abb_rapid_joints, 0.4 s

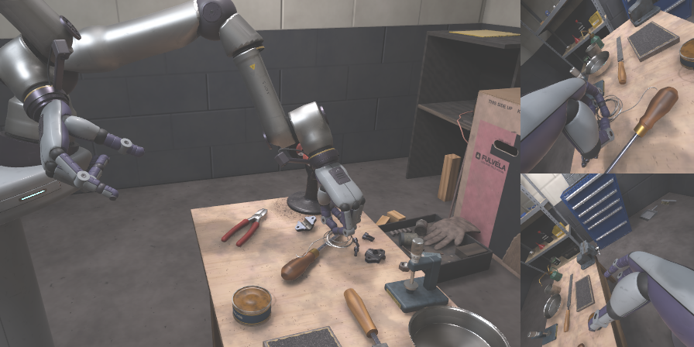R joints -57 47 116 87 -53 41, 422 107 295, 64 56 -52, 44 -83 -34, 52, tips 17 0 139, 27 102 138, 5 37 99, -11 31 88. L joints 37 54 90 -95 -15 39, 586 491 63, 2 1 -100, -96 28 -1, 0, tips 17 -42 113, 24 -57 115, 6 -33 84, -11 -29 74. Camera 970 -212 558, -59 70 -41, 76 64 -1
T_ROB_R: MoveAbsJ [-56.6,47.1,115.5,87.5,-52.9,41.3], vmax, fine, tool0;
T_ROB_R: g_MoveTo 52.3;
T_ROB_R: Set_thumb [16.7,0.4,139.0];
T_ROB_R: Set_index [27.1,101.6,138.4];
T_ROB_R: Set_middle [5.5,36.7,98.6];
T_ROB_R: Set_ring [-10.9,30.5,88.1];
T_ROB_L: MoveAbsJ [37.4,54.2,90.2,-94.8,-15.2,39.0], vmax, fine, tool0;
T_ROB_L: g_MoveTo 0.0;
T_ROB_L: Set_thumb [17.2,-41.8,112.5];
T_ROB_L: Set_index [23.6,-56.8,114.7];
T_ROB_L: Set_middle [5.5,-32.5,84.3];
T_ROB_L: Set_ring [-11.0,-28.5,74.0];

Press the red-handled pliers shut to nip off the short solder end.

T_ROB_R: MoveAbsJ [-57.4,52.5,109.8,87.3,-47.0,26.0], vmax, fine, tool0;
T_ROB_R: g_MoveTo 45.4;
T_ROB_R: Set_thumb [16.8,5.7,137.5];
T_ROB_R: Set_index [26.3,87.9,138.2];
T_ROB_R: Set_middle [5.5,35.6,97.0];
T_ROB_R: Set_ring [-10.9,30.0,86.5];
T_ROB_L: MoveAbsJ [41.8,47.4,99.1,-97.5,-22.8,22.5], vmax, fine, tool0;
T_ROB_L: Set_thumb [17.9,-43.3,111.5];
T_ROB_L: Set_index [23.6,-53.1,112.3];
T_ROB_L: Set_middle [5.5,-32.5,84.1];
T_ROB_L: Set_ring [-11.0,-28.5,73.8];
